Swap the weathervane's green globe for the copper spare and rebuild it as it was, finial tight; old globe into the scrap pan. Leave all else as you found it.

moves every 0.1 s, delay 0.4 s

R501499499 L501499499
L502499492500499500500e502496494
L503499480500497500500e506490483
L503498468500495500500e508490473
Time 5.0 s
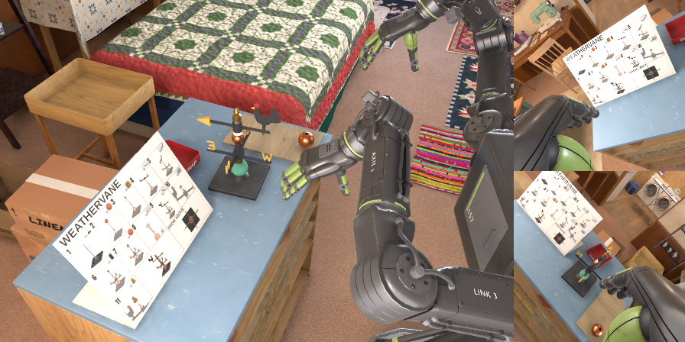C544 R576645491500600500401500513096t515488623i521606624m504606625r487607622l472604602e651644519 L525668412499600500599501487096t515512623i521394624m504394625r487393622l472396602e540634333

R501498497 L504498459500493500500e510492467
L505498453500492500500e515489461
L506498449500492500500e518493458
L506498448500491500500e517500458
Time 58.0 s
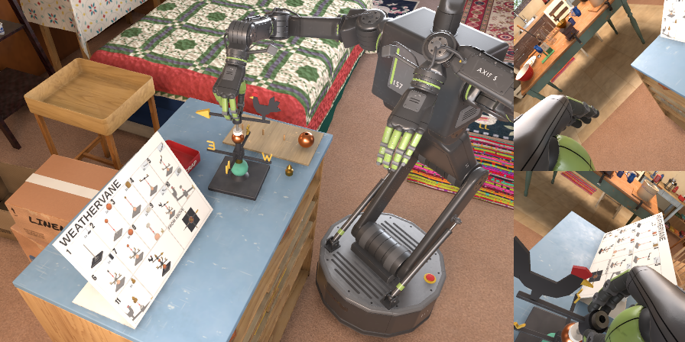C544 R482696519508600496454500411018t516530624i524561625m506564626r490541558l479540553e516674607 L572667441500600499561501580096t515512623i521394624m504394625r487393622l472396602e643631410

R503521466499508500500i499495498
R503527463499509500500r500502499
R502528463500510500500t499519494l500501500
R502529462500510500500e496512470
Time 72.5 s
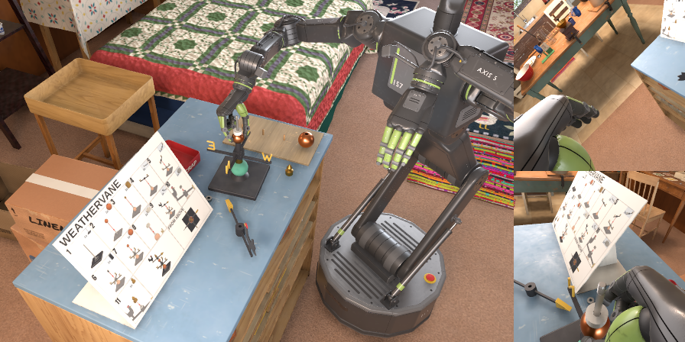C544 R482721519521588458410500456019t515522624i515568626m506543571r490540564l479539557e527687620 L572667441500600499561501580096t515512623i521394624m504394625r487393622l472396602e643631410

R502464501
R501460501m500500497r500501497l500500498
R501460501
R501461501
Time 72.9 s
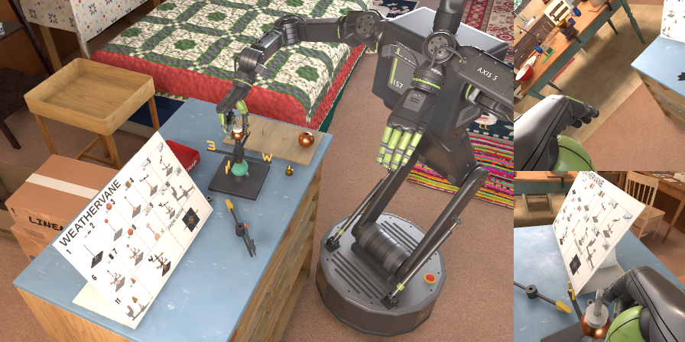C544 R482715519521588458410500456019t515522624i515568626m506544568r490540560l479540554e526685619 L572667441500600499561501580096t515512623i521394624m504394625r487393622l472396602e643631410

R501464502500499500500m500501498r499501499l500501499
R498474505
R494488510
R489504517m500501499r500501499l500501499
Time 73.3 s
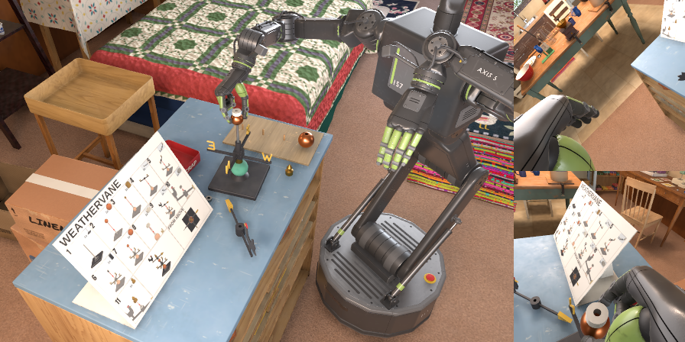C544 R482699519521588457410500457018t515522624i515568626m506544565r491541557l479540552e523682617 L572667441500600499560501580096t515512623i521394624m504394625r487393622l472396602e643631410

R485518522
R481527526e514494521
R480531528e514490521
R479532530499501500500e513494517
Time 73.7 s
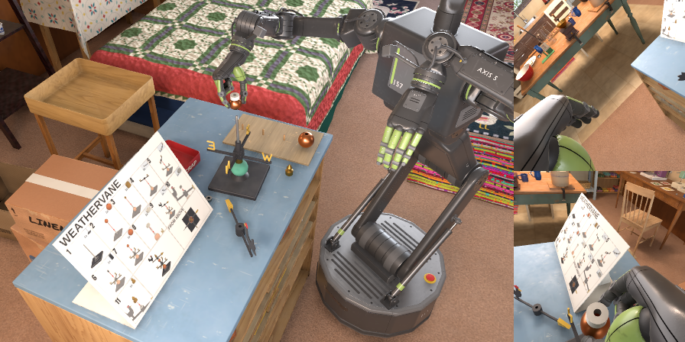C544 R480691523521588458410500456019t515522624i515568626m506545563r490541557l478541552e523679618 L572667441500600499561501580096t515512623i521394624m504394625r487393622l472396602e643631410

R479532530e511497513
R479533530e508498509
R479533529e505501505
R480532529
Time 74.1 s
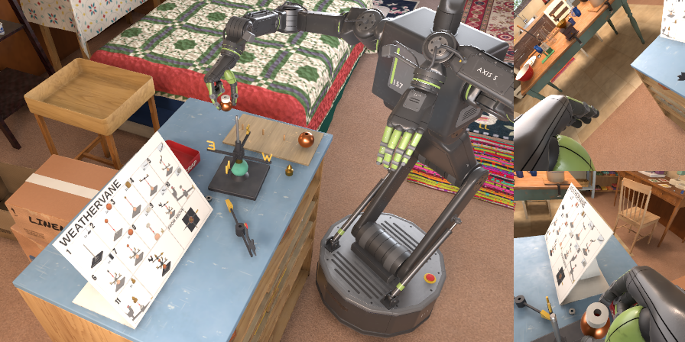C544 R472703534521588458410500456019t515522624i515568626m506545562r490542556l478542551e529677626 L572667441500600499561501580096t515512623i521394624m504394625r487393622l472396602e643631410

R480532530
R479532530
R479532530
R480533529
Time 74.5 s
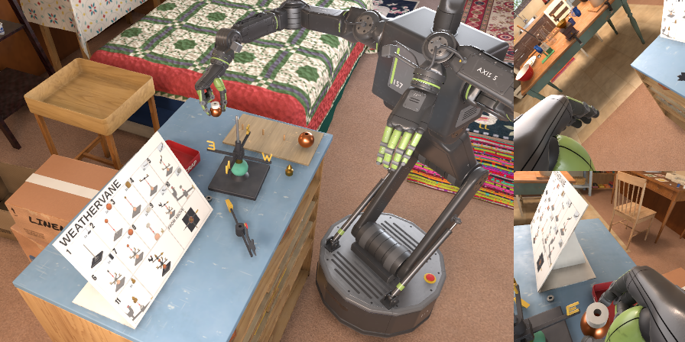C544 R463717547522588457410500456019t515522624i515568626m506545562r490542556l478542551e532677629 L572667441500600499561501580096t515512623i521394624m504394625r487393622l472396602e643631410

R480533529
R480533529500501500500
R481534527
R486537521
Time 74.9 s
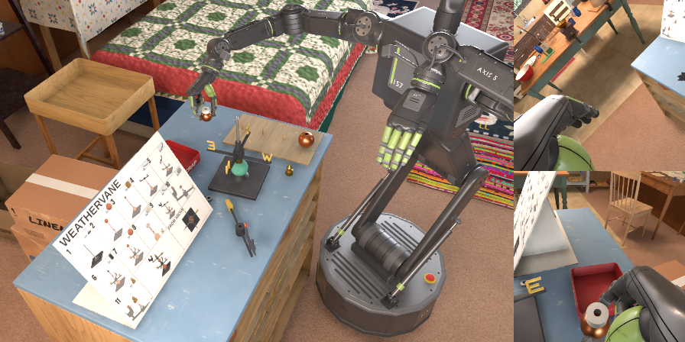C544 R454732561522587456410500456019t515522624i515568626m506545562r490542556l478542551e531684626 L572667441500600499561501580096t515512623i521394624m504394625r487393622l472396602e643631410

R491537513
R497531506
R500522502
R501510500
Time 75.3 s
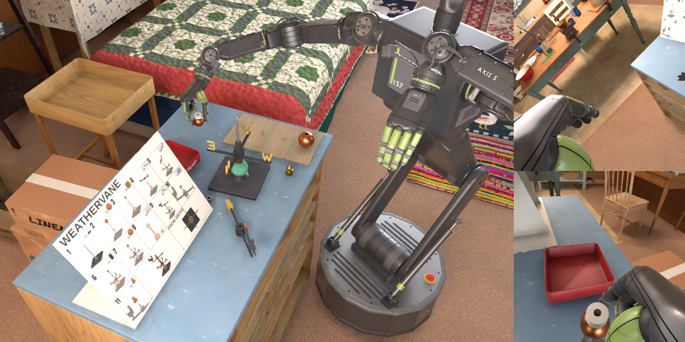C544 R445747573522587456410500456019t515522624i515568626m506545562r490542556l478542551e528694617 L572667441500600499561501580096t515512623i521394624m504394625r487393622l472396602e643631410

hold
hold
hold
R502499500
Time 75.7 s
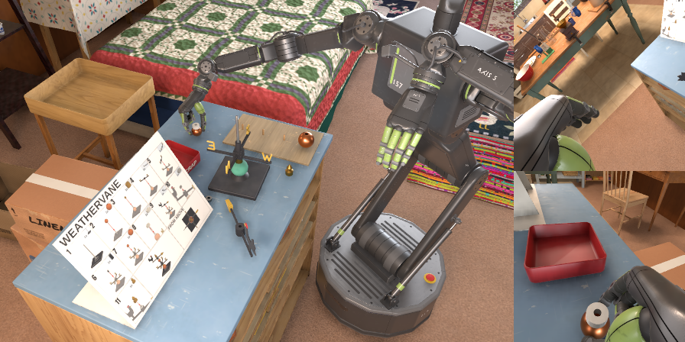C544 R444759575522587456410500456019t515522624i515568626m506545562r490542556l478542551e526699610 L572667441500600499561501580096t515512623i521394624m504394625r487393622l472396602e643631410

R502500500
R501501500
R501498500
hold
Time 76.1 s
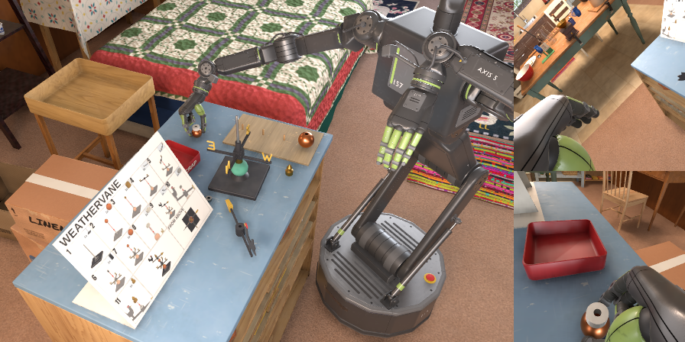C544 R444759575522587456410500456019t515522624i515568626m506545562r490542556l478542551e526699610 L572667441500600499561501580096t515512623i521394624m504394625r487393622l472396602e643631410

hold
hold
hold
hold
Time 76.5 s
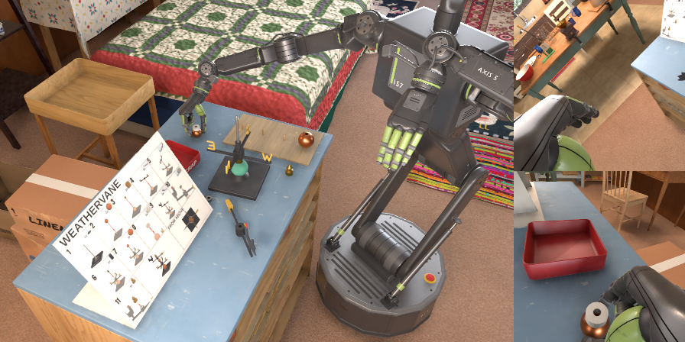C544 R444759575522587456410500456019t515522624i515568626m506545562r490542556l478542551e526699610 L572667441500600499561501580096t515512623i521394624m504394625r487393622l472396602e643631410

Rt500509498i501491498
Rt501500500i500499500
R501498500t500498500i500502500
Rt500496500i500504500
Rt500491500i501512500m500499503r500499502l500499501
Rt500490500i500512500m500499506r500497503l501497503
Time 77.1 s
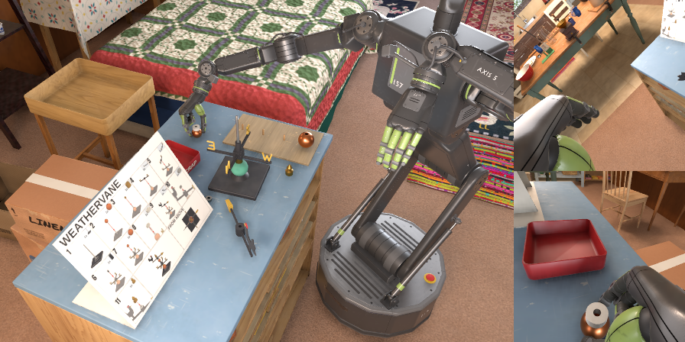C544 R444759575522587456410500456020t515522624i515568626m506545562r490542556l478542551e526699610 L572667441500600499561501580096t515512623i521394624m504394625r487393622l472396602e643631410

Rt500495500i500508500r500499506l500499504
Rm500500506r500499504l500499503
Rt500502500m500500506r500500503l500501504
Ri500499500r500500502l501499504
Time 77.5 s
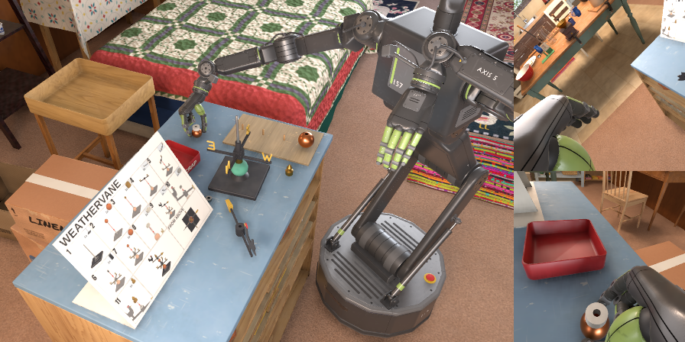C544 R444759575522587456410500456030t515515625i515576626m506545564r490541557l478541551e526699610 L572667441500600499561501580096t515512623i521394624m504394625r487393622l472396602e643631410

R501494501m500499503r500500502l501499504
R500487503r500500502
R500479504m500500501r500500502
R503472500r500500502l500500501
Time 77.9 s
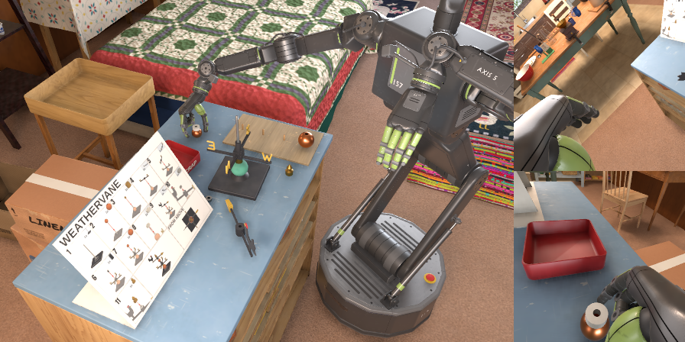C544 R444759575522587456410500456035t515512625i515581626m506544571r490540562l478540555e526699610 L572667441500600499561501580096t515512623i521394624m504394625r487393622l472396602e643631410

R508470493
R516473481
R523474470r500500501
R529472462
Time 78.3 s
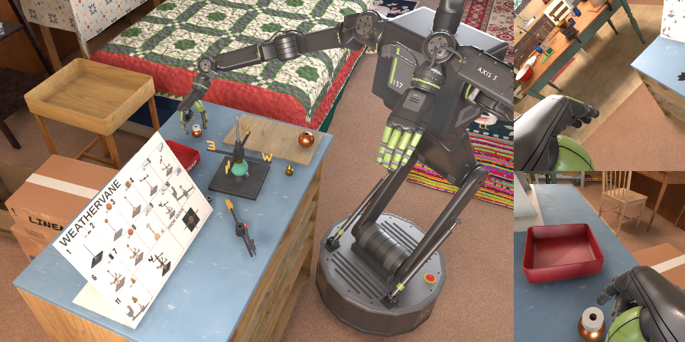C544 R443755576522587456410500456034t515513625i515580626m506543574r490540564l479539559e527697612 L572667441500600499561501580096t515512623i521394624m504394625r487393622l472396602e643631410

R532471458
R533470457500499500500
R533470457
R533472456
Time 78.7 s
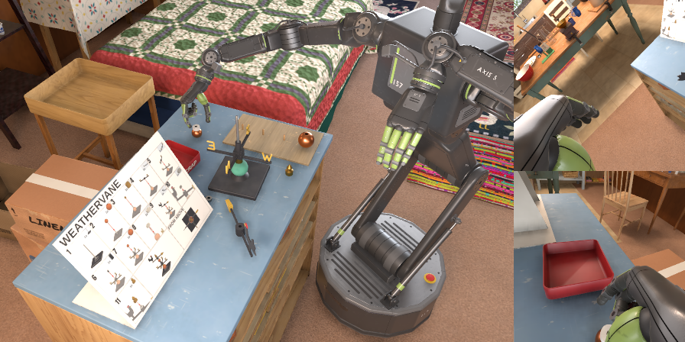C544 R450742567521588457410500456034t515513625i515580626m506544574r490540566l479539560e532688624 L572667441500600499561501580096t515512623i521394624m504394625r487393622l472396602e643631410

R533474456
R534475456
R532479458500500500500
R528483463e491508487
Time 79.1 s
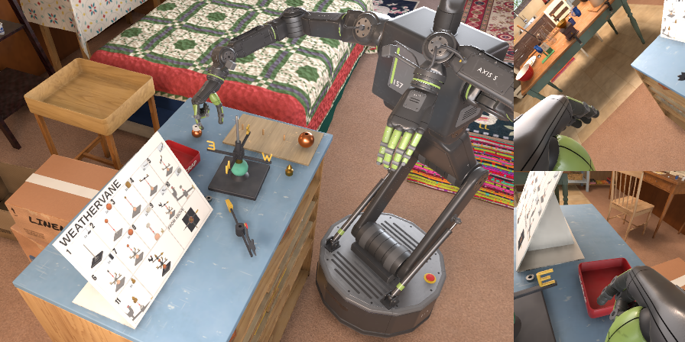C544 R463731548521588457410500456034t515513625i515580626m506544574r490540566l479539560e533682628 L572667441500600499561501580096t515512623i521394624m504394625r487393622l472396602e643631410

R522487471
R516490479500499500500
R510494488
R505497495
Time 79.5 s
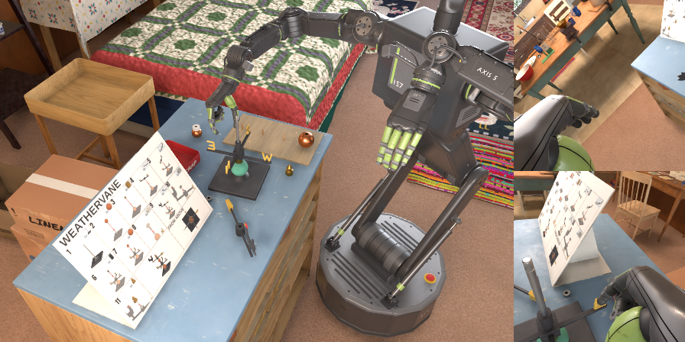C544 R475722530520588458410500456034t515513625i515580626m506544574r490540566l479539560e530684624 L572667441500600499561501580096t515512623i521394624m504394625r487393622l472396602e643631410

hold
hold
hold
R502504499t500505500i500495500
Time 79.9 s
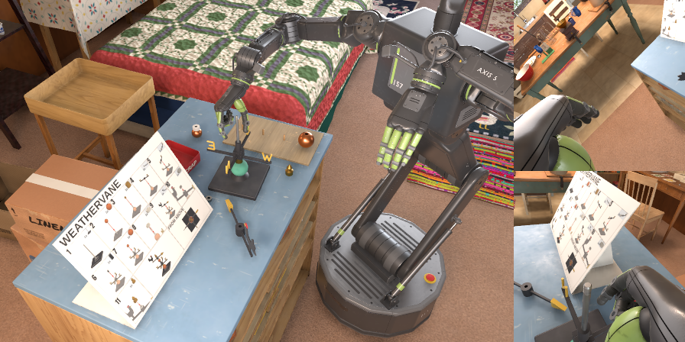C544 R481719522521588458410500456034t515513625i515580626m506544574r490540566l479539560e528686621 L572667441500600499561501580096t515512623i521394624m504394625r487393622l472396602e643631410

R502510497
R503514496i500495500
R503514496t500504500i500494500
R503513497t500504500i500493500
